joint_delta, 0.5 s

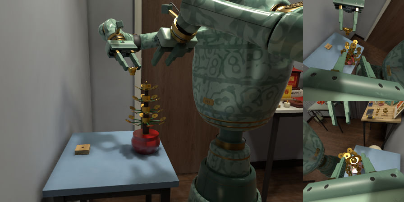R joints 79 52 -70 107 -81 78 -75, 431 -109 323, -14 75 -64, 99 17 -2, 44. L joints 74 45 -61 124 -103 71 -37, 387 30 348, 1 -76 -65, -100 -1 -1, 40. Torso joints 367. Base. Camera 744 632 383, -46 -86 -23, -88 47 2

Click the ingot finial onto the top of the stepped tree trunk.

R487496500572477448585490 B500500500
